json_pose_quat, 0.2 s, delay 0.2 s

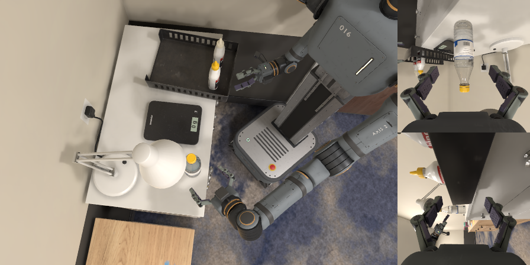R 246 -245 980, 96 -29 -4, -3 2 -100, 92. L 615 -4 1103, 0 -82 -58, 100 0 0, 106. Camera 721 95 2077, -19 -23 -95, -78 62 0
{"right": {"position": [0.246, -0.245, 0.980], "rotation": [0.419, -0.425, 0.581, -0.554], "gripper": 0.092}, "left": {"position": [0.615, -0.004, 1.103], "rotation": [0.327, 0.629, 0.626, -0.325], "gripper": 0.106}}

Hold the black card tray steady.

{"right": {"position": [0.244, -0.253, 0.982], "rotation": [0.405, -0.418, 0.587, -0.562]}, "left": {"position": [0.614, -0.012, 1.099]}}
